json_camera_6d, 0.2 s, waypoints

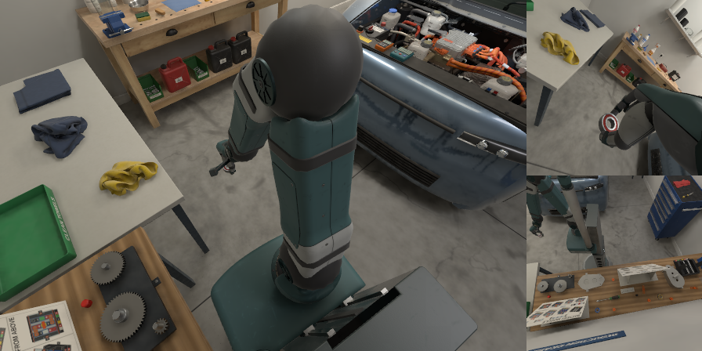R -115 -32 791, 0 56 83, -47 -73 49, 21, tips 15 22 124, 16 71 125, 6 45 64. Base. Head -31 56. Camera 844, 0 -55 -83
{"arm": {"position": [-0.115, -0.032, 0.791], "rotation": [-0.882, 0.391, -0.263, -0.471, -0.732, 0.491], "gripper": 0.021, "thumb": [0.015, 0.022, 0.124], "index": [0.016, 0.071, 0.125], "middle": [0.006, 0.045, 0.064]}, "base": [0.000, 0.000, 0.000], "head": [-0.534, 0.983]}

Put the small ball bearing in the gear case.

{"arm": {"position": [-0.115, -0.033, 0.791], "rotation": [-0.882, 0.391, -0.263, -0.472, -0.732, 0.492], "gripper": 0.005, "thumb": [0.016, 0.034, 0.121], "index": [0.017, 0.058, 0.122], "middle": [0.006, 0.045, 0.064]}, "base": [-0.004, 0.000, -0.008], "head": [-0.534, 0.983]}
